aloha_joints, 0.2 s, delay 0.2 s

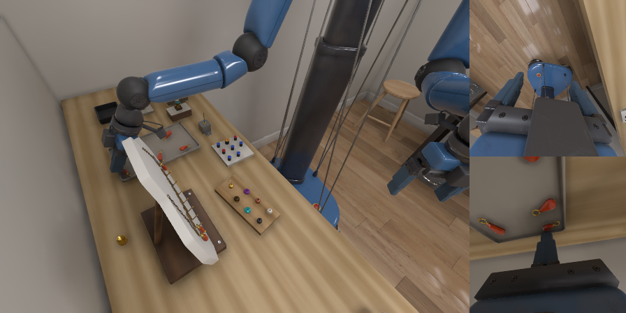R joints 51 15 75 2 -61 -3, 434 -644 32, 32 -35 -88, 75 67 1, 0. L joints -18 7 106 0 -114 18, 451 96 122, 0 0 -100, 0 -100 0, 94. Torso joints 802. Base. Camera 773 -291 509, -67 -6 -74, -13 99 4
[-0.311, 0.131, 1.854, 0.000, -1.986, 0.311, 1.00, 0.892, 0.267, 1.302, 0.033, -1.070, -0.056, 0.00, 0.802, 0.000, 0.000, 0.000]

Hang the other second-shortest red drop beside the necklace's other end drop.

[-0.311, 0.130, 1.855, 0.000, -1.986, 0.311, 1.00, 0.896, 0.254, 1.298, 0.046, -1.039, -0.097, 0.00, 0.802, 0.000, 0.000, 0.000]
